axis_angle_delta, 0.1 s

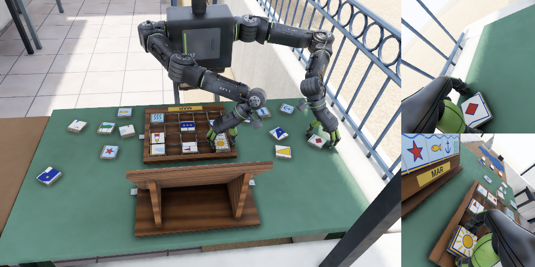R 515 -10 24, 1 0 -100, 0 -100 0, 51, tips 15 13 124, 24 79 125, 6 79 125, -10 43 56, -22 42 51. L 513 387 9, 1 0 -100, -75 -67 -1, 79, tips 15 0 124, 23 -94 125, 6 -94 125, -10 -41 66, -21 -39 60. Base. Camera 1236 -197 793, -71 10 -70, 11 99 3

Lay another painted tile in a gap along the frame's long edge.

right position: 0.0 0.0 0.0; rotation: 0.07 -0.96 -0.27 0.1; gripper: 3.6; thumb: 0.1 0.8 -0.1; index: 0.0 -0.4 -0.1; middle: 0.0 -0.4 -0.1; ring: 0.0 0.0 0.0; little: 0.1 -0.1 0.1
left position: 0.0 0.1 0.0; rotation: -0.28 -0.72 0.63 0.2; gripper: 6.3; thumb: 0.0 -1.2 0.0; index: 0.0 1.2 0.0; middle: 0.0 1.2 0.0; ring: 0.0 0.1 0.0; little: 0.1 0.0 0.0
base: 0.0 0.0 0.0
